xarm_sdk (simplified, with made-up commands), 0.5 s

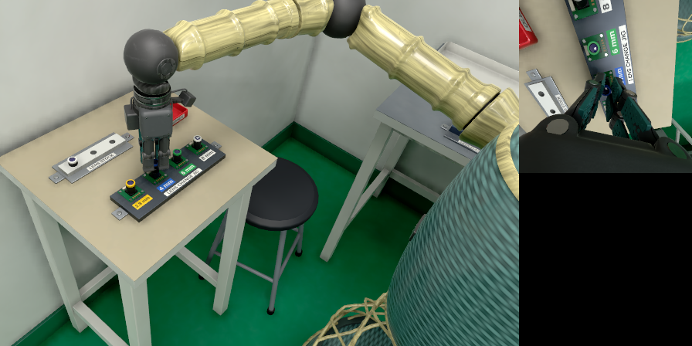R 691 203 867, 0 1 -100, -85 53 0, 13. Base. Camera 230 625 1480, 33 -63 -71, -80 -59 15
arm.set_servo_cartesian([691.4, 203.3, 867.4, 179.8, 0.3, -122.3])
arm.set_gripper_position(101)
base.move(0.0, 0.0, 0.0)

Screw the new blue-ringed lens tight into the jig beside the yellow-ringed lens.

arm.set_servo_cartesian([692.4, 202.4, 857.5, 179.8, 0.3, -122.4])
arm.set_gripper_position(66)
base.move(0.2, 0.0, 0.0)
